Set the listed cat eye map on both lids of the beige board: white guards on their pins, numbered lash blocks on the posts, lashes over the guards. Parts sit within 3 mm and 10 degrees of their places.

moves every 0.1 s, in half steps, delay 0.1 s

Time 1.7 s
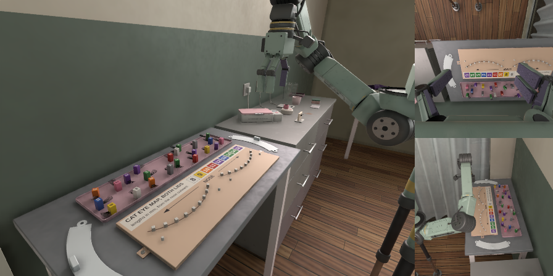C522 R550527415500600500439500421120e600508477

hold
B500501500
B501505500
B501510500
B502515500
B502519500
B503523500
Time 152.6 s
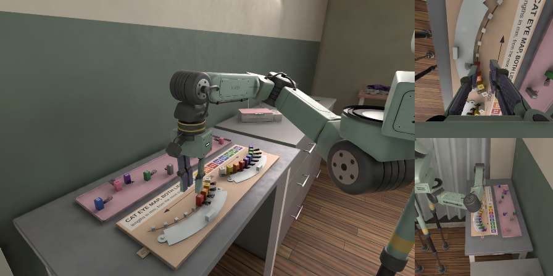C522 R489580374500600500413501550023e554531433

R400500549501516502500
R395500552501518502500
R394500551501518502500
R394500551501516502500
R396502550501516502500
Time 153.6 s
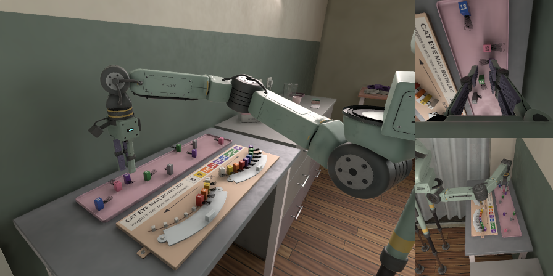C522 R441580397501600499429501570023e527533419

R488512505
R496508501
hold
R500502500
hold
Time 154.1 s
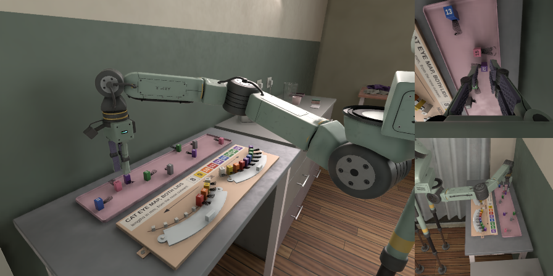C522 R439583398500600499430500571023e526534418

hold
R500512500500506500500
R498524501500512500500
R498528501500512500500
R498524501500508500500
R501516502
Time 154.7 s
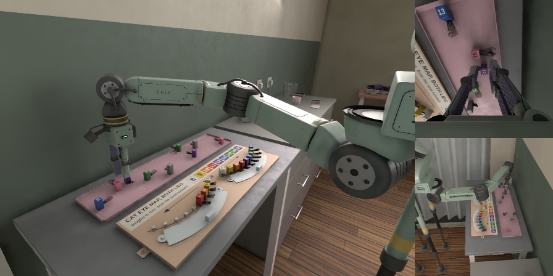C522 R439587398500600499435500576023e526536419

R501510502
R500504500
hold
hold
hold
R500500500500500500485
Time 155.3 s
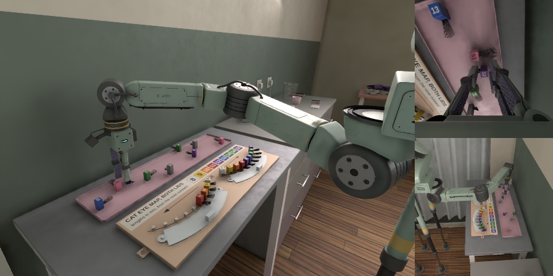C522 R439589398500600499435500576023e526537419

hold
hold
hold
hold
hold
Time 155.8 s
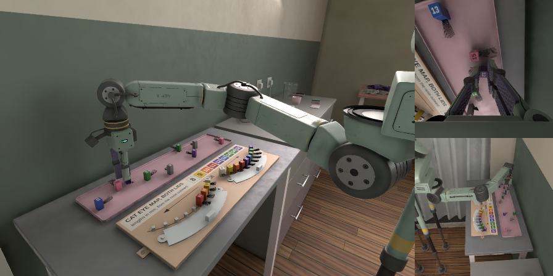C522 R439589398500600499435500576014e526537419

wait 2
R500490500
R500472500
R502456499
R507448496
R518450488500498500500
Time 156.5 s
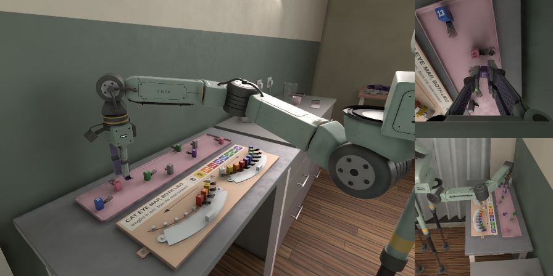C522 R439583398500600499435500576014e527533418

R536460478502496499500
R558474463502492499500
R579490451500490500500
R591498443499488498500e555500535
R598500440499486498500
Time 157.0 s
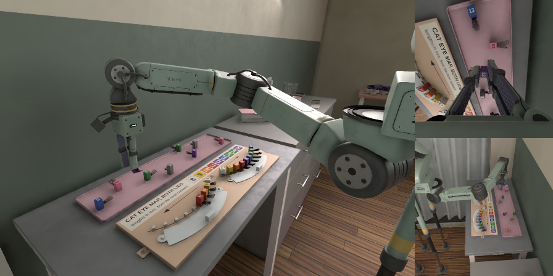C522 R452576390499600501431499572014e537529424

R597500438499488498500
R598500437499488498500
R597500438497488497500
R597500441497488497500
R591504443499488498500
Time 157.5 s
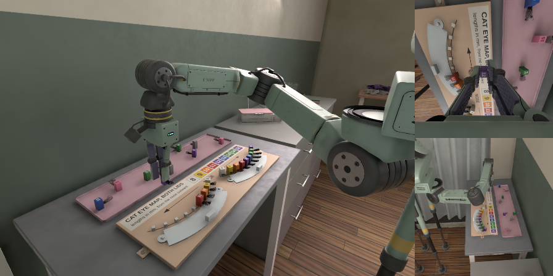C522 R477575374499600500423499564014e549528430

R577512452499490498500
R552522465500492497500
R530528480
R517528489499498498500
R506524495
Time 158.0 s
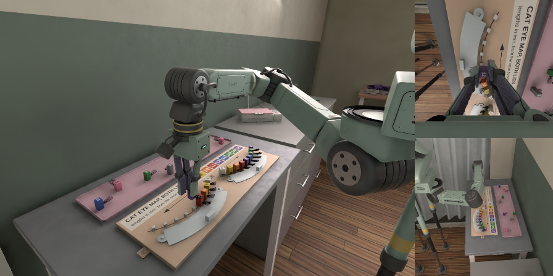C522 R492580365500600501419499559014e552529432

R502518499
hold
R500502500
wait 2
R499502498
R499506498
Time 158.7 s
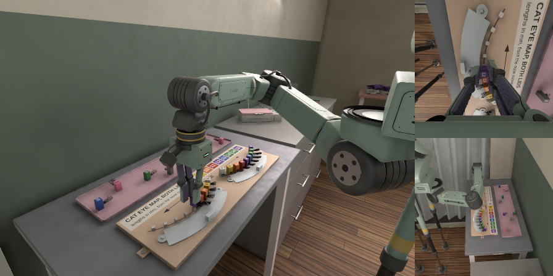C522 R492583365500600500419500559014e552530432

R499510498
R499510498
R499512498
R500512500
R500512500
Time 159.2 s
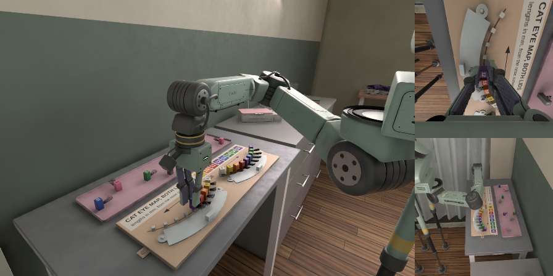C522 R492585364500600500419500559014e552531432

R500510500
R500508500
R500506500
hold
hold
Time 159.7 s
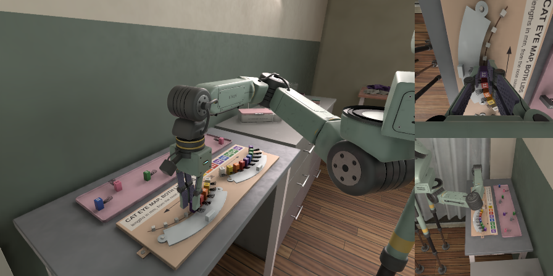C522 R492587365500600500419500559014e552532432

R500502500500500500510
R500502500500500500509
hold
hold
R500496500
R500488500
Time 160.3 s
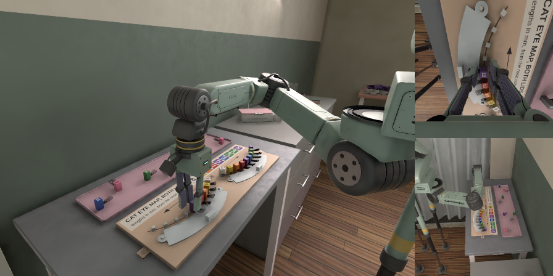C522 R492588365500600500419500559023e552532432

R500478500
R494472499500496500500
R483470501500488500500
R461476503500470500500
R434482505500452500500
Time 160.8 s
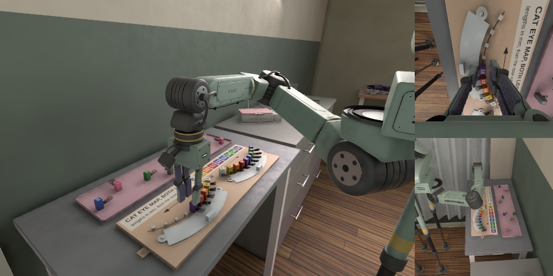C522 R490582365500600500416500554023e549530431

R401490506500428500500
R378496510500412500500
R370502509500404500500e416516455
R367502508501402502500e419498445
R365500510503402503500e422498440
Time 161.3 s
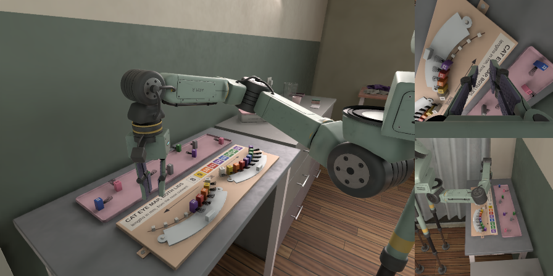C522 R459580367501600499402501479023e530534421

R368500510500402503500
R388506509500416503500
R415508507501436504500
R444510505503458503500
R468512503501476502500
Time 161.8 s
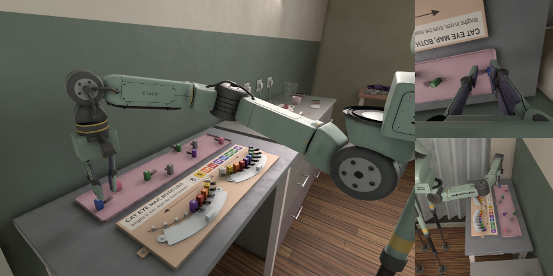C522 R435581368501600499433500426023e514536407

R486510501
R496508501
hold
hold
hold
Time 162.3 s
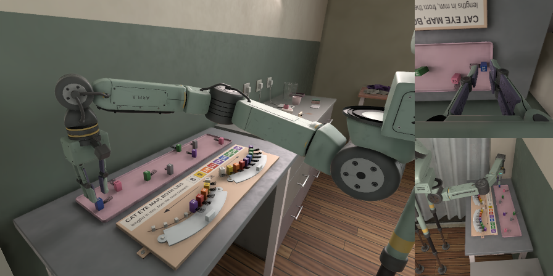C522 R433583368501600500438500421023e513537406

R500512500
R502524499
R502528499
R502524499
R500516500
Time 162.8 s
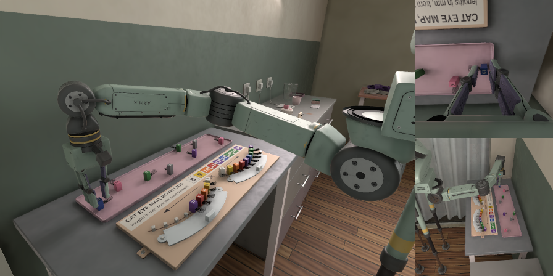C522 R433587368500600500438500421023e513539407

R500512500
hold
R500502500
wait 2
R500500500500500500485
hold
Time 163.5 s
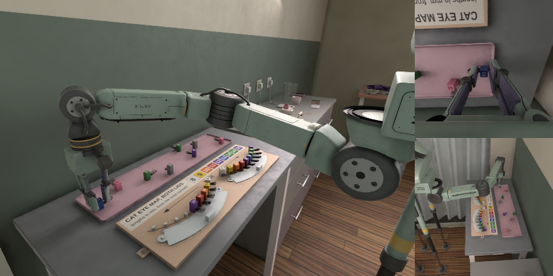C522 R433589368500600500438500421023e513540407

hold
hold
hold
hold
hold
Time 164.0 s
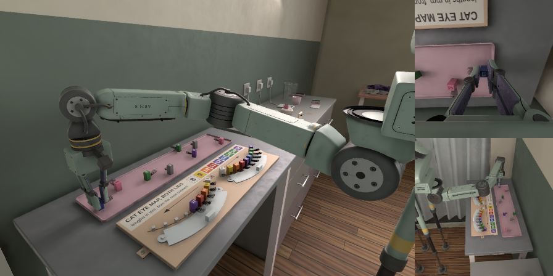C522 R433589368500600500438500421014e513540407

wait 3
R500490500
R500472500
R502454499500502500500
R506446498500504500500
R519452498500516500500
R535462495500532500500
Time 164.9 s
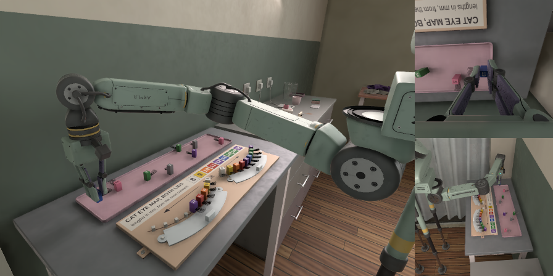C522 R434580368500600500436500423014e514535407

R559474490500552500500
R582486487500572500500
R595498486499582498500
R598500484499586498500
R601500484499590498500
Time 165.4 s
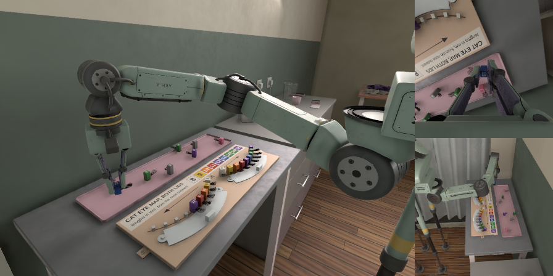C522 R452575365499600500405499468014e526530417

R603500483499590498500
R601502484499590498500
R598500484499586498500
R591504485499580498500
R575512487499566498500
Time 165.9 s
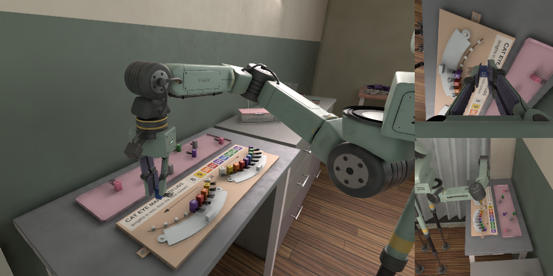C522 R477575361499600501410499544014e543522425

R554522490499548498500
R533528493499530498500
R516528497499516498500
R506526501
R500516500
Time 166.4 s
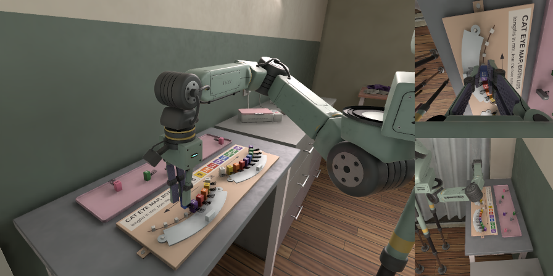C522 R488582360500600500429500570014e548521427

R499508498
hold
R500500500
hold
R500502500
R500506500
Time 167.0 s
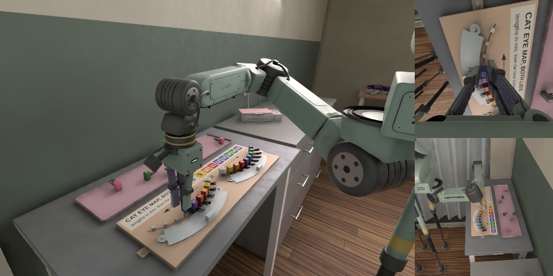C522 R488583360500600500429500570014e547521427

R501510502
R501512502
R500512500
R500512500
R500512500
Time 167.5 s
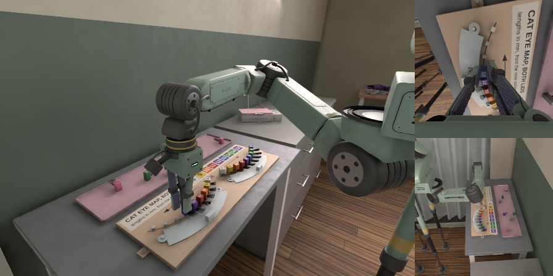C522 R488586360500600500429500570014e547522427

R500510500
R500508500
R500506500
hold
hold
R500502500500500500510
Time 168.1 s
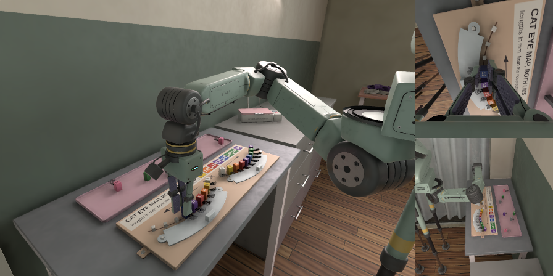C522 R488587360500600500429500570014e547523428

R500502500500500500509
hold
hold
hold
hold
R500494500
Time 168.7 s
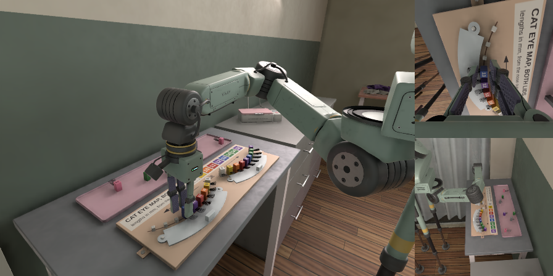C522 R488588360500600500429500570024e547523428

R500484500
R498474501500498500500
R497468505500494500500
R489470515500482500500
R480478529500466500500
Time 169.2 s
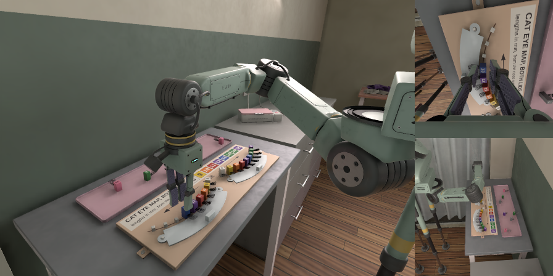C522 R487581361500600500425500566024e548521427

R466486546500446500500
R452494565500426500500
R443498575500412500500
R441502580500408500500
R441502577500408500500
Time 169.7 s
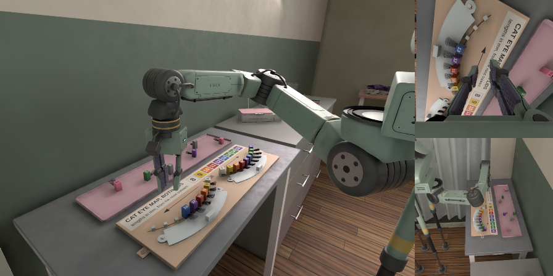C522 R475580377500600499400500508024e547531430

R441500577501408502500
R443500578501408502500e486506496
R441500580501406502500e485492491
R444502574501414502500
R454506561501426502500
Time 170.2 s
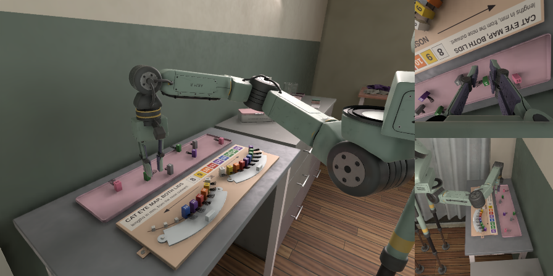C522 R459580398501600499429500430023e543534429

R467508542501448502500
R479510525501468502500
R489510512501484502500
R497510505
hold
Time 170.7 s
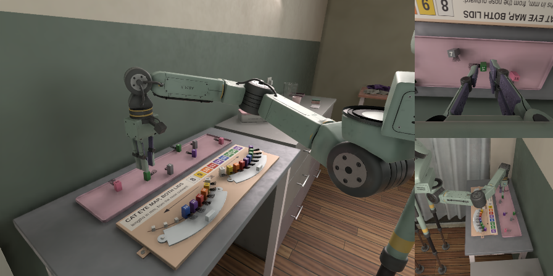C522 R455582403500600499445499416024e540537429

R500504500
hold
hold
hold
R500510500
R502522499
